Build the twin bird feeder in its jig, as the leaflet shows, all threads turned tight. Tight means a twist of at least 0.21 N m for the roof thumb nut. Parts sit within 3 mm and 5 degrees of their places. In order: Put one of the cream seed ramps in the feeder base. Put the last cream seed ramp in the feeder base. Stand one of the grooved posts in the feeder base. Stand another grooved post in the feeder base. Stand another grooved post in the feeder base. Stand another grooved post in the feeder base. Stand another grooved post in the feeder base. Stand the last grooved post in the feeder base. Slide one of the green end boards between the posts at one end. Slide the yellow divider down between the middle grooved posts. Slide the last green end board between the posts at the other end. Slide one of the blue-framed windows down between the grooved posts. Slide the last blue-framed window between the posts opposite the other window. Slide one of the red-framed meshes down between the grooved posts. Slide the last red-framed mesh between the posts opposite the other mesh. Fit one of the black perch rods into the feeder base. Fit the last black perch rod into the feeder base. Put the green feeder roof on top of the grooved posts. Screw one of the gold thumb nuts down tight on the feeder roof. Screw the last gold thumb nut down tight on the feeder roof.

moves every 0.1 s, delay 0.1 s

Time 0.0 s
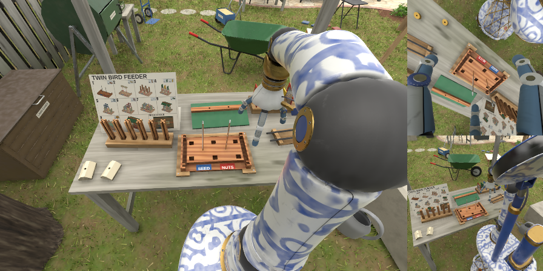C549 R545608355500600499402500481142t500418647i571541647m429541647e533529277 E490550

hold
E509502
E531509
E562518
E594528
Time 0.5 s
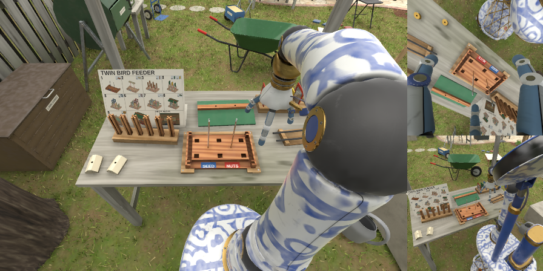C551 R554607352500600499401500489142t500418647i571541647m429541647e537529275 E494551

E621535
E638540
E643541
E636539
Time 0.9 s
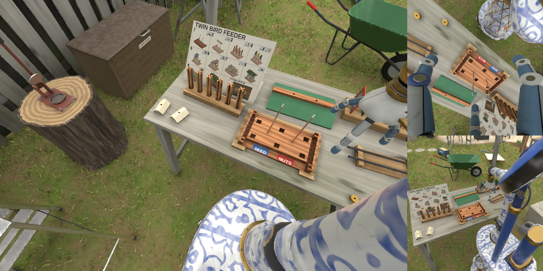C559 R607605311500600500408500540142t500418647i571541647m429541647e553526253 E524560

E616534
E587525
E551515
hold
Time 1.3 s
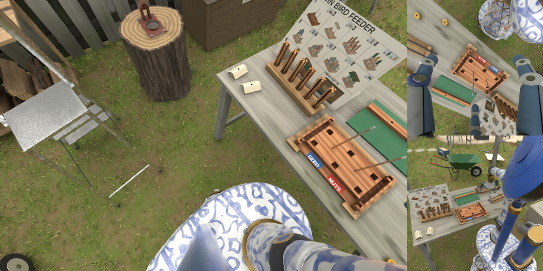C567 R631603254499600500438500578142t500418647i571541647m429541647e556524228 E552568

hold
hold
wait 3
E499500
E484496
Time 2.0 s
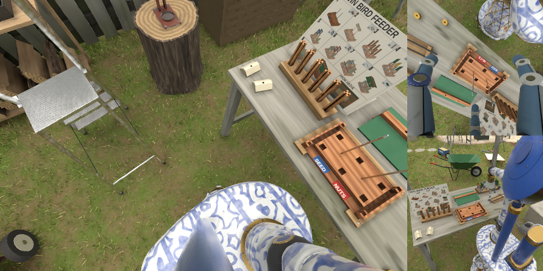C568 R632602248499600500442500581142t500418647i571541647m429541647e555524226 E555569

E455488
E421479
E391471
E372465
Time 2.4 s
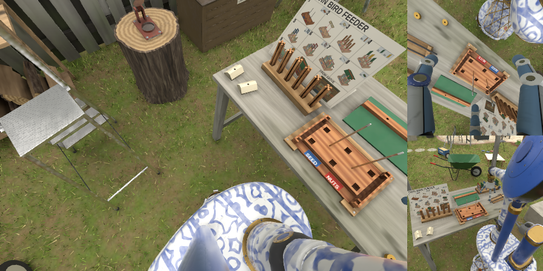C566 R628603268499600500430500571142t500418647i571541647m429541647e556524234 E546566

E367464
E376466
E398473
E432482
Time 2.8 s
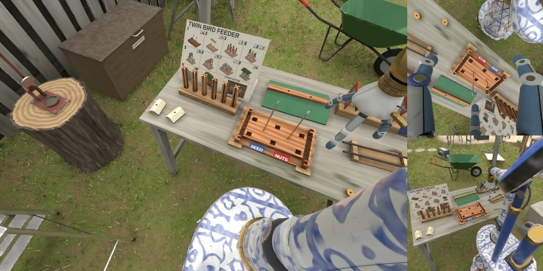C557 R592605328500600499403500523142t500418647i571541647m429541647e549527262 E514558

hold
hold
hold
hold
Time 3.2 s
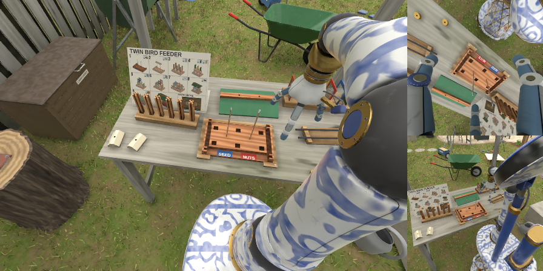C554 R568606346500600499400500500142t500418647i571541647m429541647e541528271 E500554

hold
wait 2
R500497500
R500490500e500491500
R500482500e500482500
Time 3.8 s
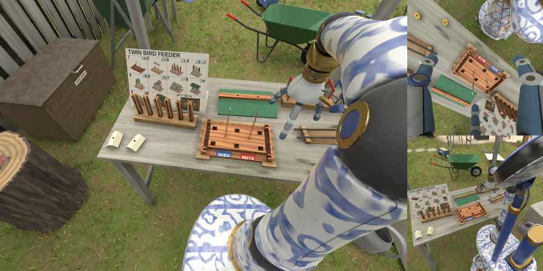C554 R567606346500600499400500499142t500418647i571541647m429541647e541528271 E500554

R500479500e500478500
R500482500e500479501
R500488500e500485501
hold
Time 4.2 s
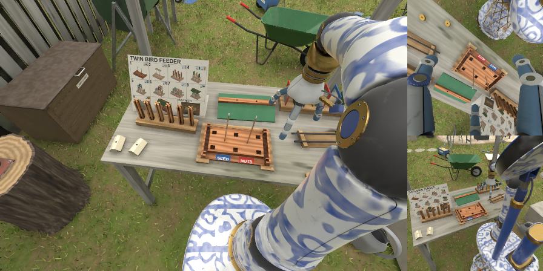C554 R567606346500600499400500499142t500418647i571541647m429541647e541529271 E500554

hold
hold
hold
hold
B500503499
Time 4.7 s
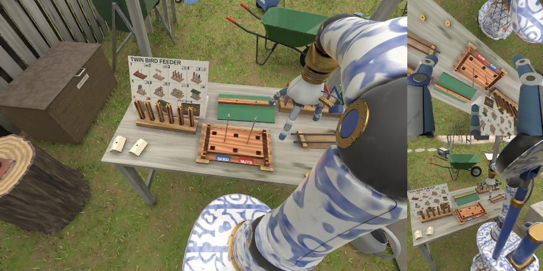C554 R567607346500600499400500499142t500418647i571541647m429541647e541528271 E500554

B502510498
B503518496
B504525494
B505532493
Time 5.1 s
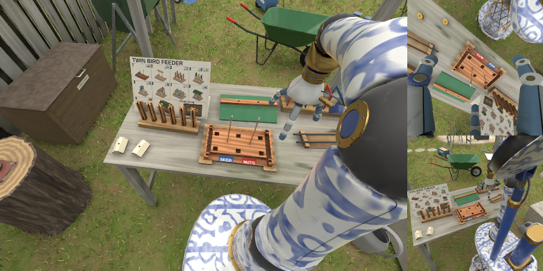C554 R567607346500600499400500499142t500418647i571541647m429541647e542528271 E500554

B506538492
B507544490
B508548489
B509552489
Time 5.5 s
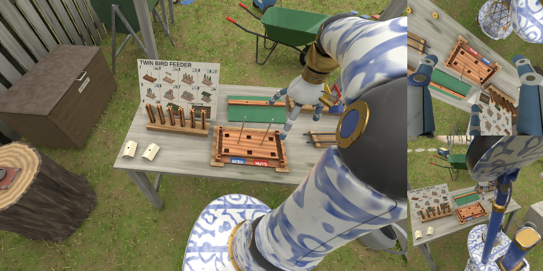C554 R567607346500600499400500499142t500418647i571541647m429541647e543528271 E500554

B510554488
B510555488
B509554488
B508553488
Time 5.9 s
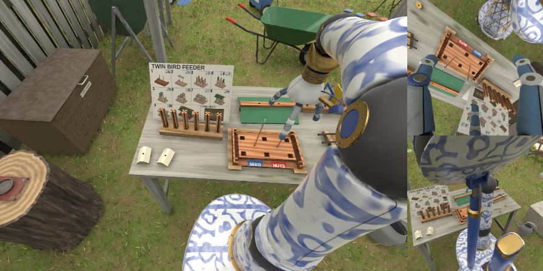C554 R567607346500600499400500499142t500418647i571541647m429541647e544528271 E500554

B508551489
B508548490
B508543490
B506537491
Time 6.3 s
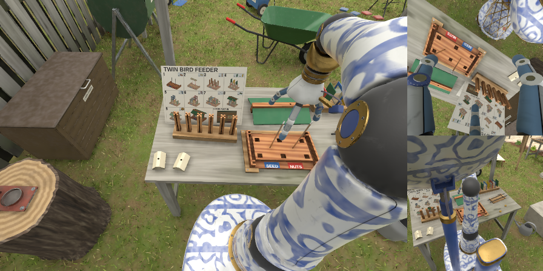C554 R567606346500600499400500499142t500418647i571541647m429541647e544528271 E500554

B505531493
B504524495
B503516497
B501509498
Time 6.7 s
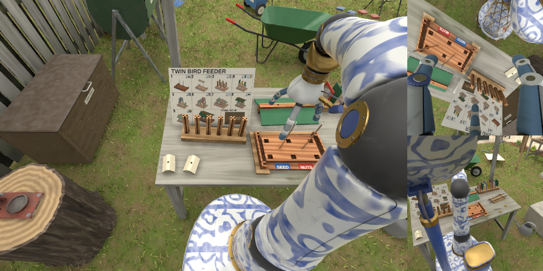C554 R567606346500600499400500499142t500418647i571541647m429541647e542528271 E500554

hold
hold
hold
hold
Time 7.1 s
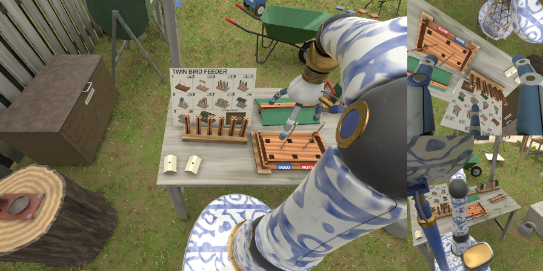C554 R567607346500600499400500499142t500418647i571541647m429541647e541528271 E500554

hold
Rt500501499i498499499m502499499
Rt500518505
Rt500528507i498499499m502499499
Rt500528506i495497500m505497500
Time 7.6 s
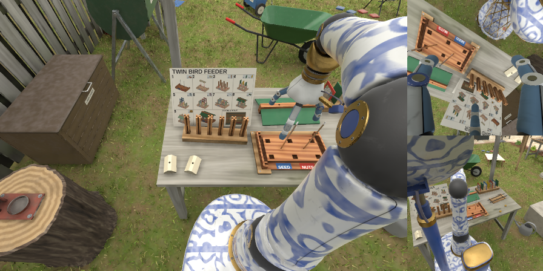C554 R567607346500600499400500499142t500422647i569540646m431540646e541528271 E500554

Rt500531502i495497501m505497501
Rt500534496
Rt500534493i498499500m502499500
Rt500533488
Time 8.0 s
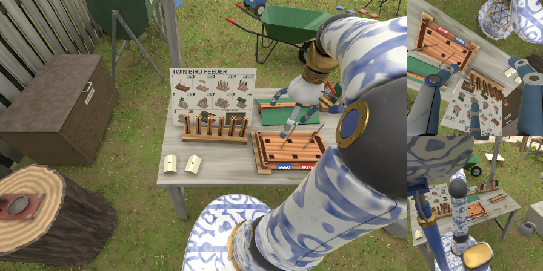C554 R567607346500600499400500499108t500463653i564537647m436537647e541528271 E500554

Rt500530483
Rt500528480
Rt500524477
Rt500519479
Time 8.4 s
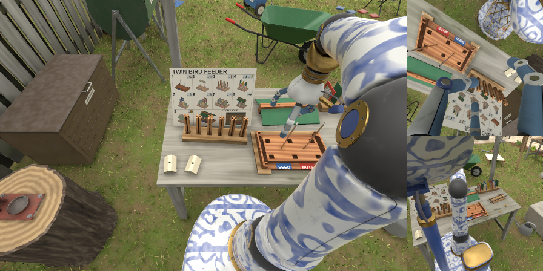C554 R567607346500600499400500499083t500503635i563536646m437536646e541528271 E500554

R499500500500501500500t500512487
R496503500500504500500t500510491
R492507501500509499500t500508493
R484513501500517499500t500505491
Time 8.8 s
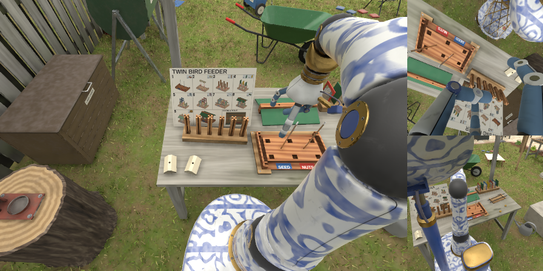C554 R566607346500600499400500502097t500523615i563536646m437536646e541528271 E500554

R476519501500526499500t500502495
R469524502500533498500t500499498
R464528503500538497500t500499498
R463530503501541497500
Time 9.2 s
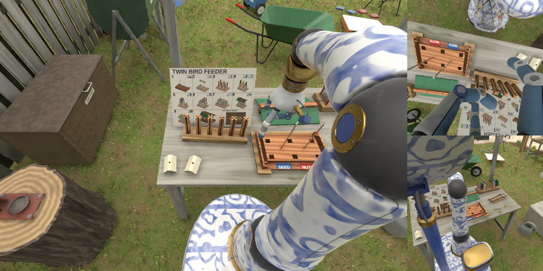C554 R556615347503600499408503539100t500528607i563536646m437536646e540528272 E500554

R463530502502541497500t500500497
R462530502502541498500t500500497
R462530502502541498500t500500497
R463530503503541497500t500500496
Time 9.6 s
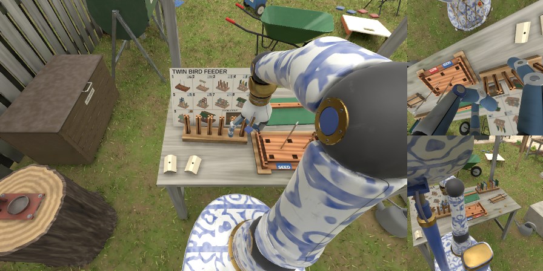C554 R540629348507600498448506585099t500527604i563536646m437536646e538529278 E500554

R463530503503541497500t500500496
R463530502504541497500t500500498
R463529502505541497500
R462529502505541497500
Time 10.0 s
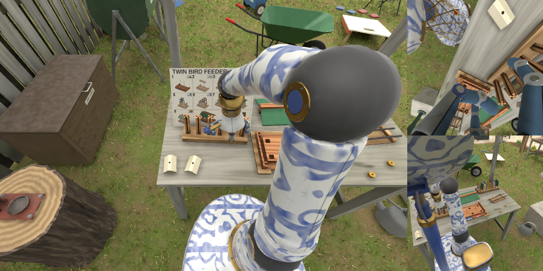C554 R523643349512599496508503600099t500527599i563536646m437536646e533532288 E500554

R463530503505541497500
R463530503505540497500t500499497
R463530502506540497500t500499498
R463530502507540496500t500499498
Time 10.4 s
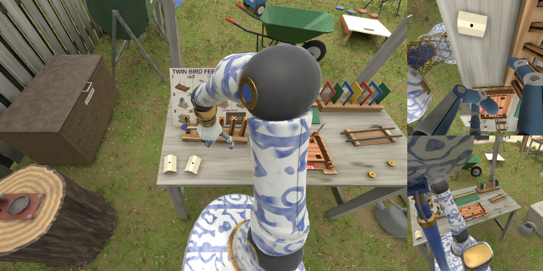C554 R507656350515599495565494576099t500527599i563536646m437536646e522538300 E500554

R463529503507540496500t500499499
R463529503507540496500t500500499
R464529502507539496500
R468526502507535497500
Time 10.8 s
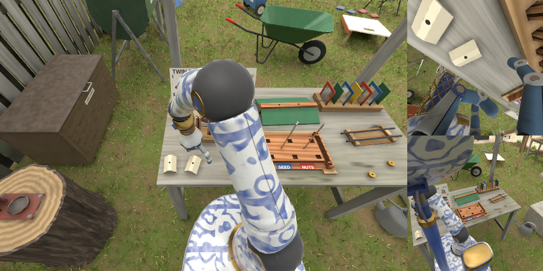C554 R490670351519598494596483523098t500526597i563536646m437536646e505548307 E500554

R473522502507529497500t500500501
R481515501505520498500t500500501
R489508500503512499500t500501502
R496503500502506500500
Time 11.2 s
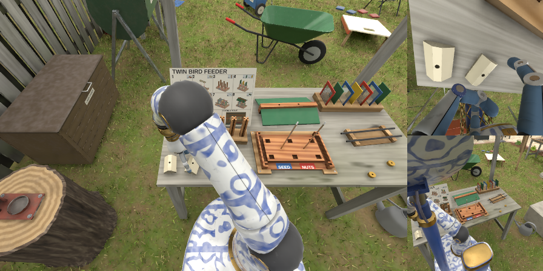C554 R478679352522597493595477478099t500526597i563536646m437536646e492558308 E500554

R499501500t500501502
R500500500t500500501
Rt500499498
Rt500499498
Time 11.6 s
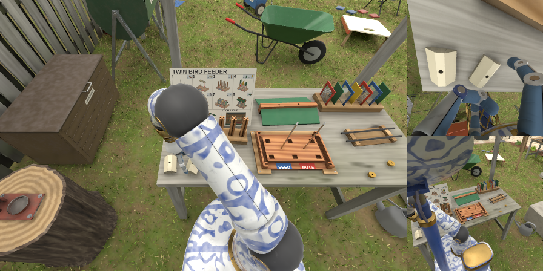C554 R477680352522597494594478473099t500527598i563536646m437536646e490559308 E500554

Rt500499498
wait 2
R502506500
R504513500
R503519499499500500500
R502523499t500501501
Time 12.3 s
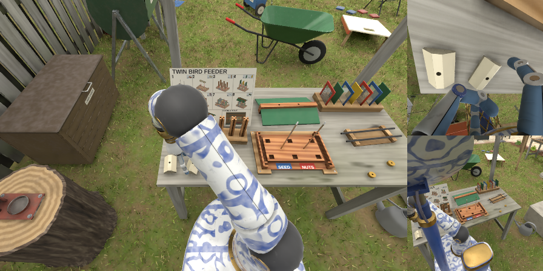C554 R478683352522597494594478473099t500526597i563536646m437536646e490560309 E500554

R501521500
R500515500t500501502
R500508500
hold
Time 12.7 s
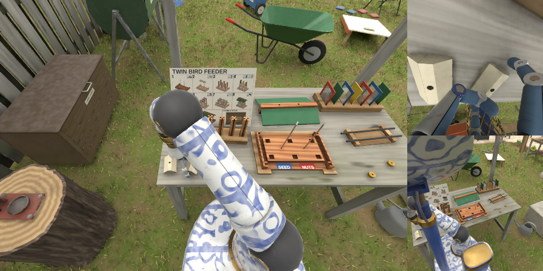C554 R478692352522597493594477473099t500527598i563536646m437536646e488566312 E500554

Rt500499498
hold
Rt500499498i493496501m507496501
Ri486492503m514492503
Ri486492502m514492502
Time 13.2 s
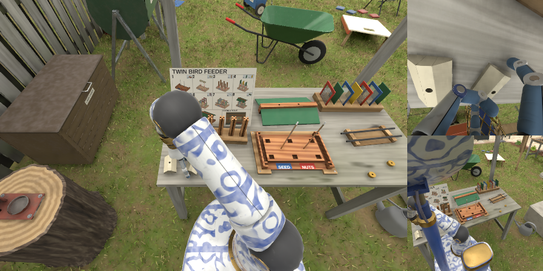C554 R478693352522597493594477473094t500526597i560535647m440535647e487566313 E500554

Ri486492501m514492501
Ri486492500m514492500
Rt500500501i486492500m514492500
Ri486493499m514493499
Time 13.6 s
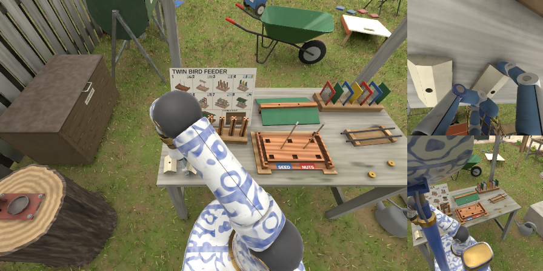C554 R478693352522597493594477473073t500526596i547526649m453526649e487566313 E500554

Rt500501501i486495499m514495499
Rt500501501i486497499m514497499
Rt500501502i486498499m514498499
Rt500501502
Rt500501502
hold
R500499500
R500494500
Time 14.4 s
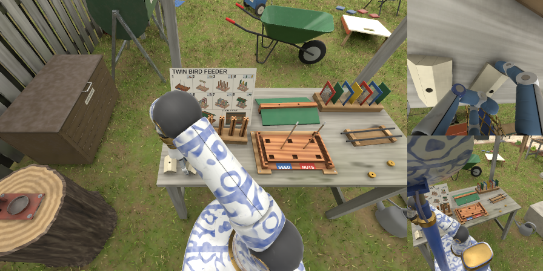C554 R478693352522597493594477473072t500528600i546523649m454523649e487566313 E500554

R500486500
R501473500
R504460500500501500500
R512450502500503500500
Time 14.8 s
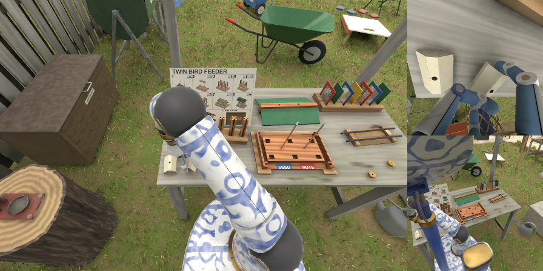C554 R479684352521597494594478473072t500528600i546523649m454523649e489562310 E500554

R522446504500505500500
R534450506500509500500
R545457508500512501500
R553466509500514501500
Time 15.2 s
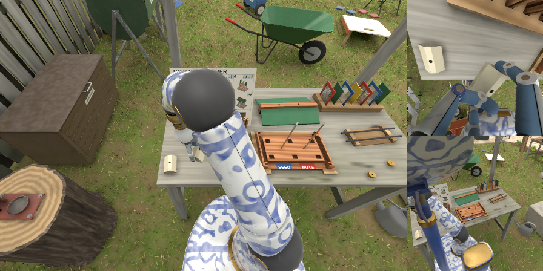C554 R490662354519598492591479463072t500528600i546523649m454523649e500548303 E500554

R558474510501515500500
R560478511501515500500
R561480511500516500500
R561480511500516500500
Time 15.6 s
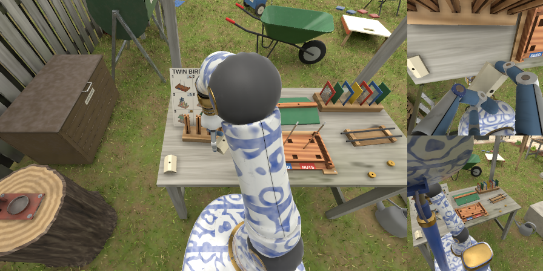C554 R516650358515598490580482443072t500528600i546523649m454523649e514540300 E500554

R561480511500515500500
R560480510500515500500
R560480510499516500500
R560480511499516499500
